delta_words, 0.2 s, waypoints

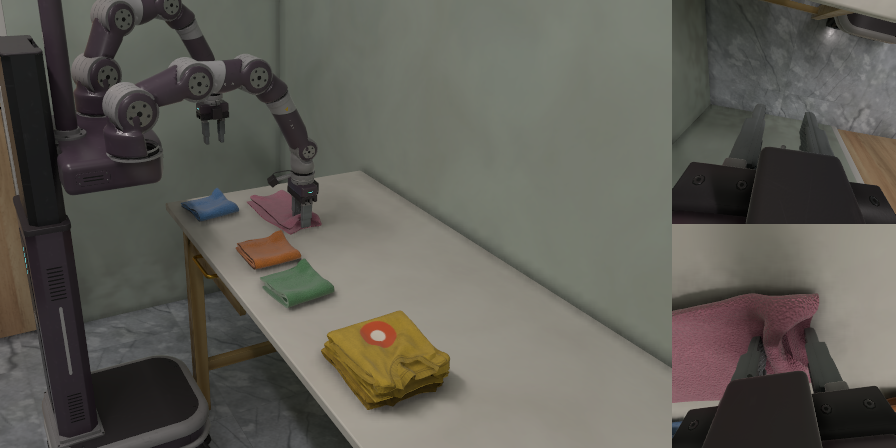R -77 851 1864, -2 100 5, 50 5 -87, 44. L -380 728 2208, 0 100 0, -87 0 -49, 40. Base. Camera 1648, 1 42 91, 100 -3 0

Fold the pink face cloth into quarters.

R left 3 down 4 away 3 tipaway 0 close 5 L right 0 B500500500
